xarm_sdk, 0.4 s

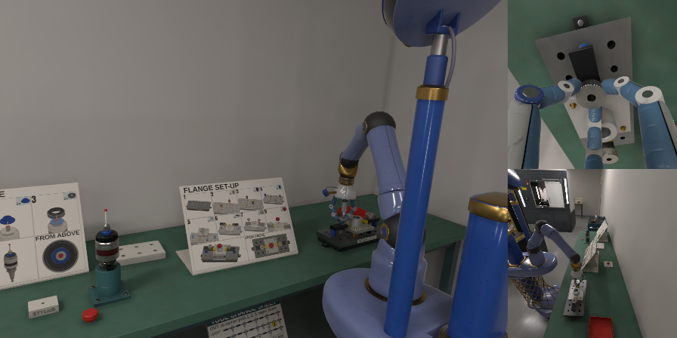R 512 -247 106, 1 0 -100, 74 -68 1, 28, tips 0 -22 145, 18 10 145, -18 15 145. Base. Camera -517 850 641, 82 -53 -23, -53 -85 5
arm.set_servo_cartesian([511.5, -246.9, 106.1, 179.5, -0.5, 47.4])
arm.set_gripper_position(166)
arm.move_thumb(0.0, -22.4, 145.2)
arm.move_index(17.6, 10.3, 145.5)
arm.move_middle(-17.5, 14.8, 145.3)
base.move(0.0, 0.0, 0.0)

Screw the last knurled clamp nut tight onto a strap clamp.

arm.set_servo_cartesian([509.8, -247.4, 105.7, 180.4, -0.4, -1.6])
arm.set_gripper_position(77)
arm.move_thumb(0.0, 7.1, 127.6)
arm.move_index(-19.4, -9.8, 115.5)
arm.move_middle(15.0, -12.7, 116.3)
base.move(-0.1, 0.0, 0.0)
